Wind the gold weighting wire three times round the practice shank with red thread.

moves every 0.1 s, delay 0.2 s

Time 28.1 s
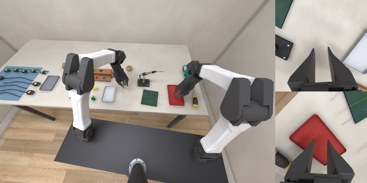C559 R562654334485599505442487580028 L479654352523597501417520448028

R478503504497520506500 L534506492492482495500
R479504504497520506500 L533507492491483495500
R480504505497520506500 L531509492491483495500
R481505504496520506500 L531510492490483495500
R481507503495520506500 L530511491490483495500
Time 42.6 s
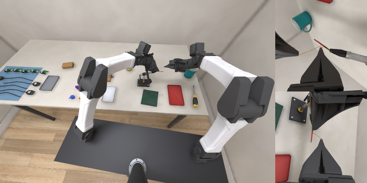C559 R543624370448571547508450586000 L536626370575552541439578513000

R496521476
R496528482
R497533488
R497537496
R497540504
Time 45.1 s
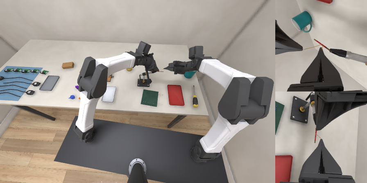C559 R542627369448571548508449585000 L536626370575552541439578513000

R496520483
R496524488
R496527494
R497530501
R498533509
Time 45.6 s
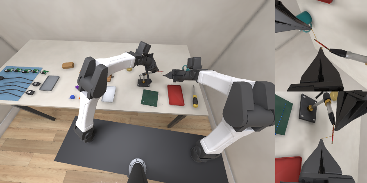C559 R542637363449569552509445583000 L536626370575552541439578513000

R499530516
R499520521
R501510522
R502503518
R503498514
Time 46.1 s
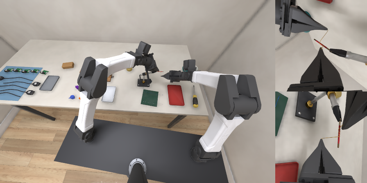C559 R542646371447568551509445583000 L536626370575552541439578513000

R502498508
hold
hold
hold
R502503498500500500519 L500489499502501498516
R501505495
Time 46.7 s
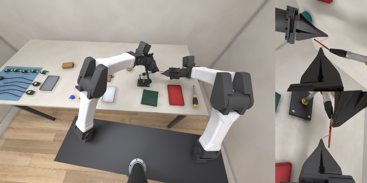C559 R542645376447569549509447584000 L536626370575552541439578513000

R501506494
R502504495
hold
R502497499 L499490499
R509494498 L494486497
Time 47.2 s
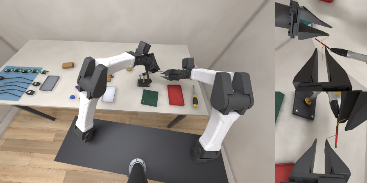C559 R542648374447570548509448585019 L536625370576551541440579513016

R517491495 L487484494
R529487490 L477482489
R538484486 L471481484
R543482484 L469481477
R542483485 L471483473
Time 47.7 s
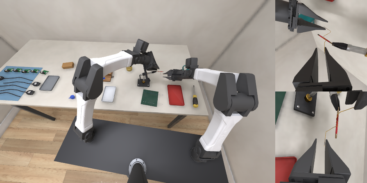C559 R548645372447570549509447585019 L532620369576550541441579514016

R534486488 L477488475
R524488493 L483492481
R514491497 L490496489
hold
hold
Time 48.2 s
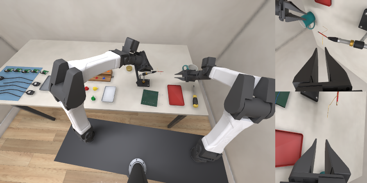C559 R565640366447570548509448585019 L520613359576550541441579514016

hold
hold
hold
hold
hold
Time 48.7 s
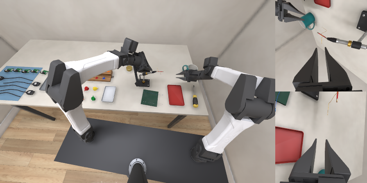C559 R567640366447570548509448585019 L519613358576550541441579514016

hold
hold
hold
hold
hold
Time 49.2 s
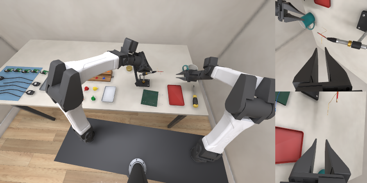C559 R567640366447570548509448585019 L519613358576550541441579514016

done
